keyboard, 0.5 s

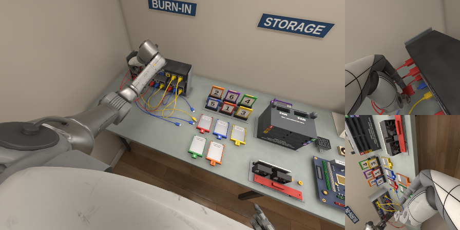R 275 547 8, -43 -31 85, 22 87 44, 9, tips 16 33 135, 16 68 135, 7 47 80, -11 44 71. L -206 587 736, 3 99 13, 93 2 -36, 5, tips 16 -36 134, 17 -65 135, 7 -49 67, -11 -46 60. Base. Head 22 55. Camera 746, 0 82 57, 100 0 0

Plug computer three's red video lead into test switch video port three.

R> x1 L> d7 w20 x5
